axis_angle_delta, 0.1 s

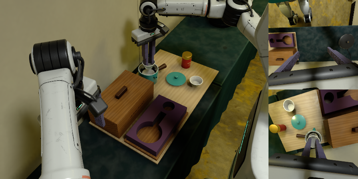R 562 -348 118, 0 0 -100, 50 87 0, 18. L 480 180 297, 0 0 -100, 0 100 0, 128. Base. Camera 208 391 814, 35 -59 -73, -88 -47 -4

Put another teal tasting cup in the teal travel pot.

right position: 0.1 0.0 -1.0; rotation: 0.14 -0.99 -0.06 0.1; gripper: 2.1
base: 0.0 0.0 0.0
